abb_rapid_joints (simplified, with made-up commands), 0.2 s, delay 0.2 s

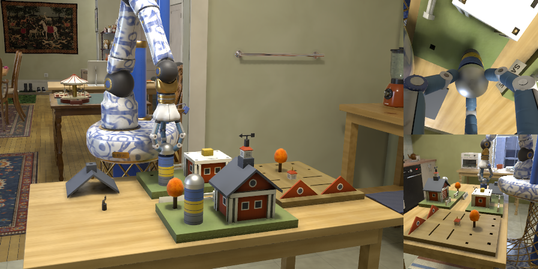R joints -50 12 -8 137 3 31 21, 283 204 135, 0 0 -100, 94 33 0, 45, tips 0 -28 146, 26 16 146, -27 16 146. Torso joints 581. Base. Camera 1735 367 488, -98 -3 -21, -4 100 2
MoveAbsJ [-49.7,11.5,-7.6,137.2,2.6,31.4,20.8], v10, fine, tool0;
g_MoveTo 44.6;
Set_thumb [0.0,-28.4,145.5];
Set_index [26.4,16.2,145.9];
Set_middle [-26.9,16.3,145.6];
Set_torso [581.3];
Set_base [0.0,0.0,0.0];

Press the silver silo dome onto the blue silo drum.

MoveAbsJ [-49.3,13.2,-7.3,137.5,3.1,29.4,20.2], v40, fine, tool0;
g_MoveTo 29.8;
Set_thumb [0.0,3.2,128.7];
Set_index [-13.5,-7.0,116.9];
Set_middle [13.0,-6.0,118.6];
Set_base [0.1,-0.1,0.0];
